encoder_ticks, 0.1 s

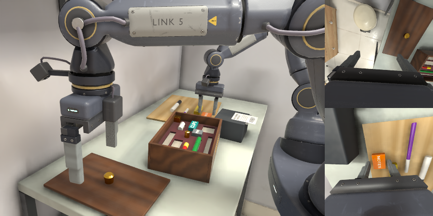R joints 30 22 27 109 -37 55 -68, 418 -289 43, 0 0 -100, 100 -8 0, 49. L joints 4 36 -12 54 -13 86 -13, 562 378 177, 0 0 -100, 0 -100 0, 110. Torso joints 369. Base. Camera 361 717 416, 23 -91 -35, -96 -26 5
2388,2299,2355,3286,1629,2679,1278,49,2093,2454,1913,2666,1905,3025,1900,110,369,0,0,2048

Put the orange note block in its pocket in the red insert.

2384,2317,2345,3292,1609,2662,1291,36,2093,2454,1913,2667,1905,3025,1900,110,369,0,0,2048
